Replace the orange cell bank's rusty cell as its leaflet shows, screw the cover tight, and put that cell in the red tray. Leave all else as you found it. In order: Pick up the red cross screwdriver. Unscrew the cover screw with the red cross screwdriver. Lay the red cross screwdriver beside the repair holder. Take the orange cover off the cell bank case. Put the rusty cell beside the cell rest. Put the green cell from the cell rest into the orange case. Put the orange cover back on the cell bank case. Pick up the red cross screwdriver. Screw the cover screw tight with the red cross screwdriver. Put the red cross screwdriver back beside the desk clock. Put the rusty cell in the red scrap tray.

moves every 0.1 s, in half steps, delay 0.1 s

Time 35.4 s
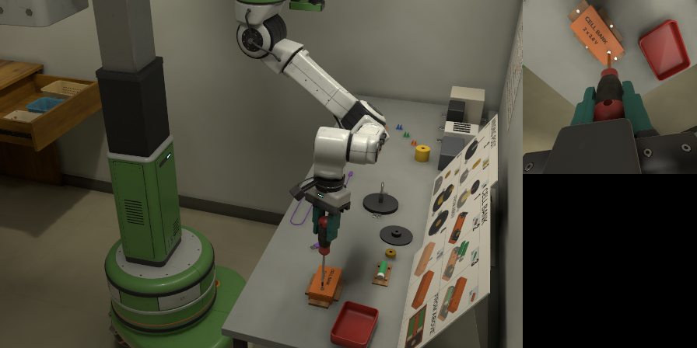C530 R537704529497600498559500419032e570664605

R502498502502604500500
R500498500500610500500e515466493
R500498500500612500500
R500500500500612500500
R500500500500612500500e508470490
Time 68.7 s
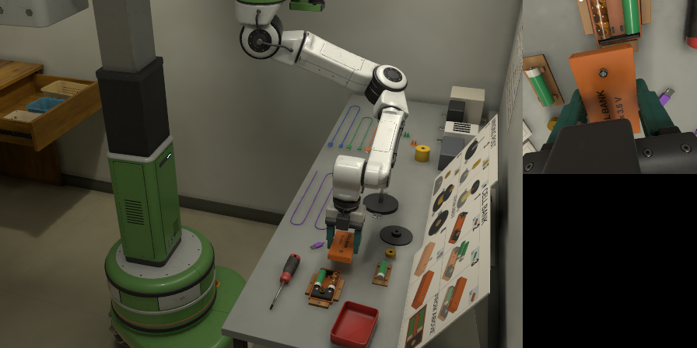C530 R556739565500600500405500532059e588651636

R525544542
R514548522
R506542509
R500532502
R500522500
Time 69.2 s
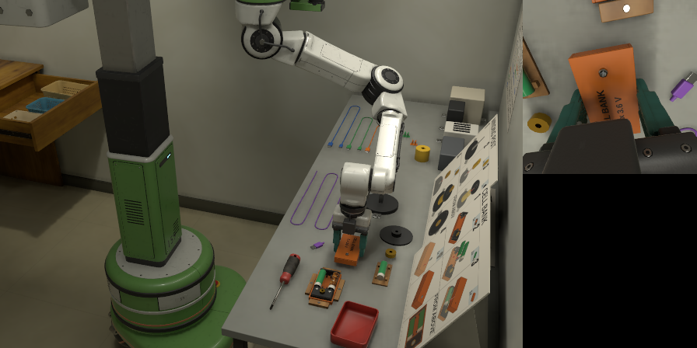C530 R560750571500600500405500532059e586656641

R498514500
hold
R500500500
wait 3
R500500500500500500513
hold
hold
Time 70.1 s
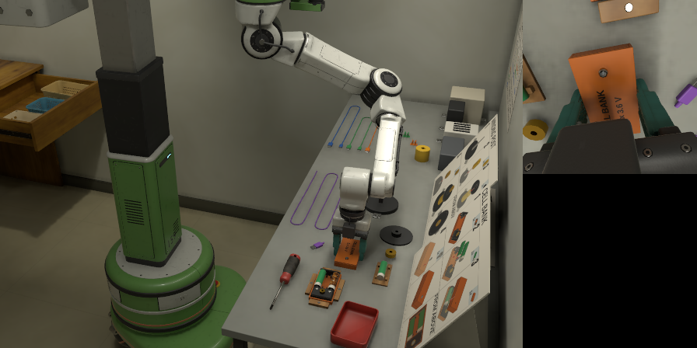C530 R560751571500600500405500532059e586657641

hold
hold
hold
R498490500
R498474500
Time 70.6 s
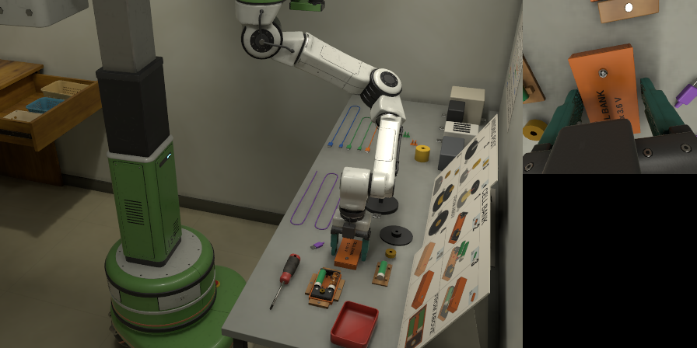C530 R560751571500600500405500532072e586657641

R494454491500500500460
R484436472500500500460e511466475
R470438449500500500460e506470448
R454458430e491488424
R448478421500500500461e479504414
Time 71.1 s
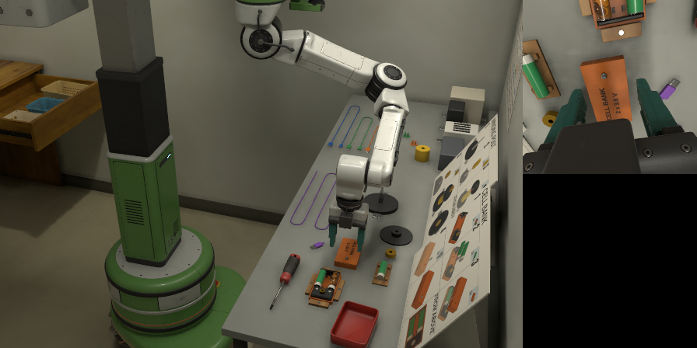C530 R554738561500600500405500532055e587651632

R450488422e476506417
R458494431
R464496442
R471496457
R480496469
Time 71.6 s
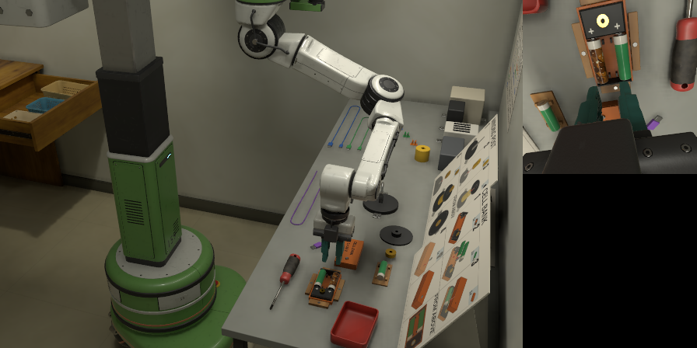C530 R544736545500600500405500532025e581653614

R488498480
R494500491
hold
hold
R507514495
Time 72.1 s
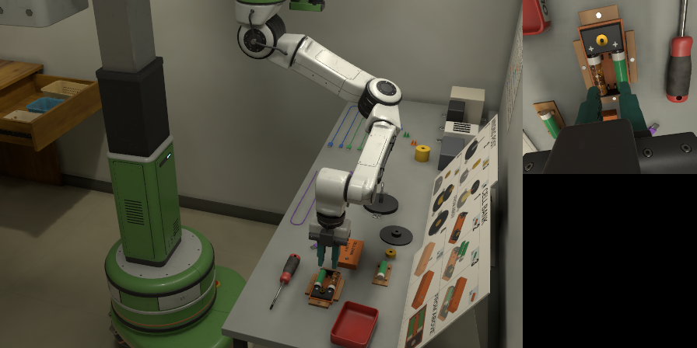C530 R542736542500600500405500532025e580654612

R515532491500502500500
R516548489
R517552491e486520493
R511546494
R504534497
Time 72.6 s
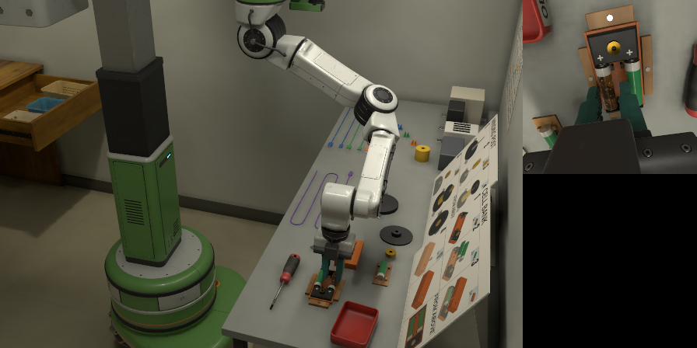C530 R546747540500600500405500533025e577658610

R498520500
hold
hold
R500500500500502500476
hold
R500500500500500500500
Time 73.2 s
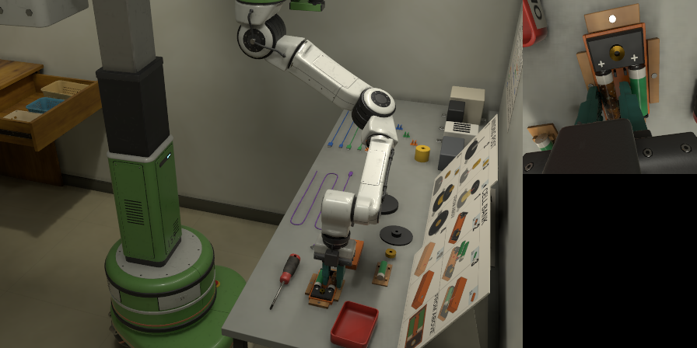C530 R546750540500600500406500533024e576660610

hold
R500500500
hold
hold
hold
R500482500
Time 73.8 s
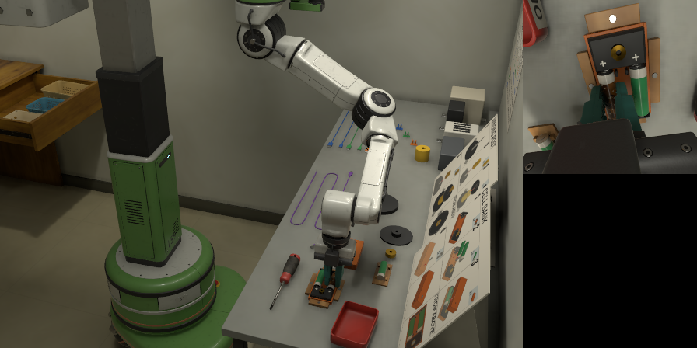C530 R546750540500600500406500533017e576660610

R504460497
R526440487
R548438474e517458495
R568462462
R575496457500502500500
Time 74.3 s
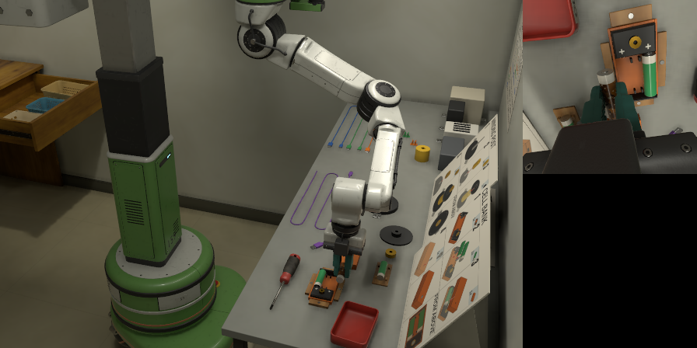C530 R554738535500600500406500533017e579653609

R562530465
R542548475
R520552488
R507544496
R502530500
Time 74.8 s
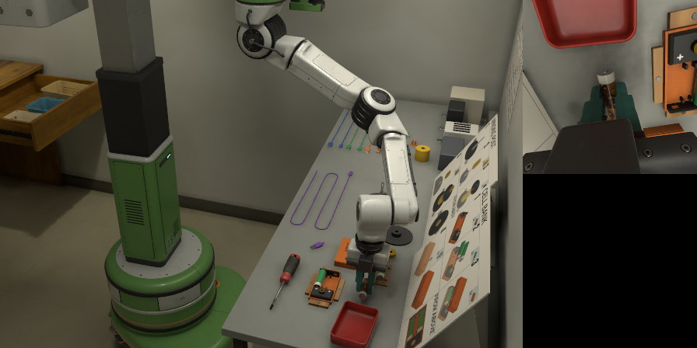C530 R564748530500600500406500534017e574658605

R500520500
hold
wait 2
R498500500500500500513
hold
hold
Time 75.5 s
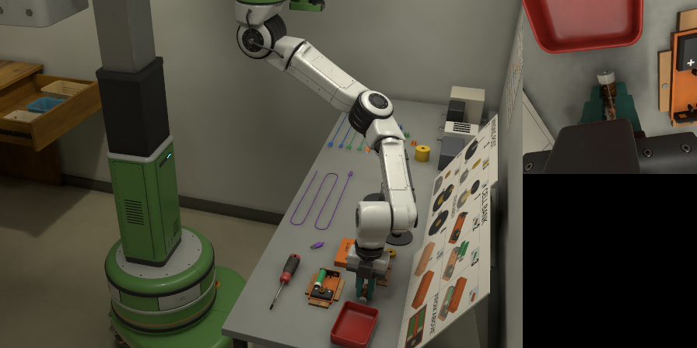C530 R564751530500600500406500534017e573660605

R500500500
hold
hold
R500490500
R500472500e513478504
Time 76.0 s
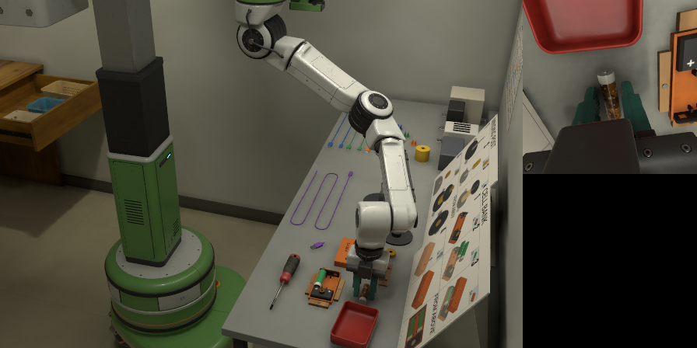C530 R564750530500600500406500534030e573659605

R509450513500500500506
R525434534500502500500
R540440557
R551462572500502500500
R551482572500504500500e535482573
